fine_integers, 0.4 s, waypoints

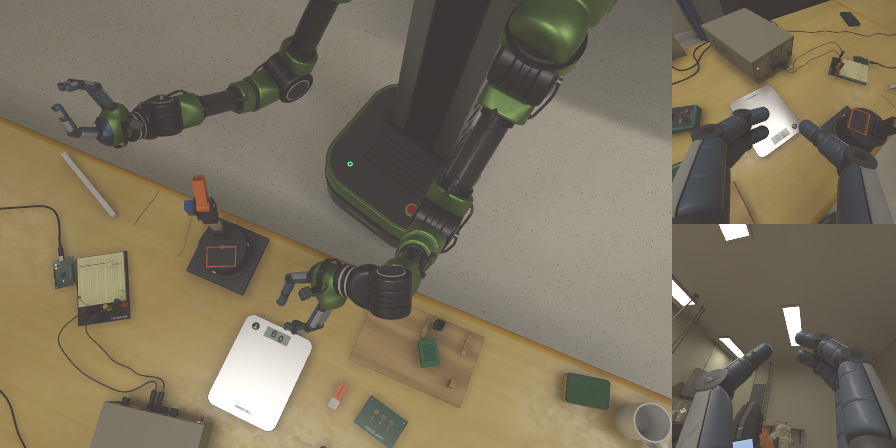R 686 -418 1150, 28 -39 88, -92 -36 13, 25, tips 0 -22 145, 12 21 147, -12 21 147. L 718 147 1009, 70 -31 -65, -43 -90 -2, 32, tips 0 25 145, 12 -24 147, -12 -24 147. Base. Camera 781 318 2130, -22 -18 -96, -63 78 0
68597,-41752,114983,5514,-1969,18639,2533,0,-2179,14539,1152,2063,14659,-1152,2064,14659,71774,14742,100940,26392,-6013,12322,3208,0,2513,14538,1151,-2420,14665,-1152,-2389,14670,0,0,0

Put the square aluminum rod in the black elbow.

70320,-42567,110925,9306,-5621,19638,2561,0,-2203,14545,1151,2096,14668,-1152,2096,14668,71778,14753,100945,26397,-6017,12324,3180,0,2502,14533,1151,-2354,14671,-1151,-2361,14676,-7,-4,-7
